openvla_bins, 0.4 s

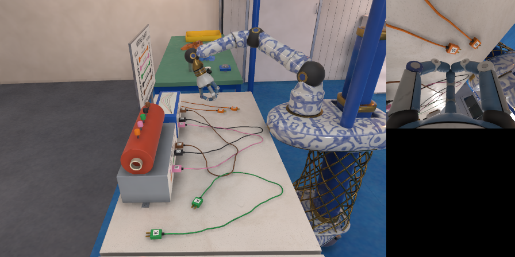R 110 -150 1395, 46 83 30, 84 -30 -46, 3, tips 0 -10 132, 8 5 133, -8 5 133. Base. Camera 1500, -4 -86 -50

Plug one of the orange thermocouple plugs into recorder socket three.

135 129 131 126 97 110 6 128 128 128 128 128 128 128 128 128 128 128 128
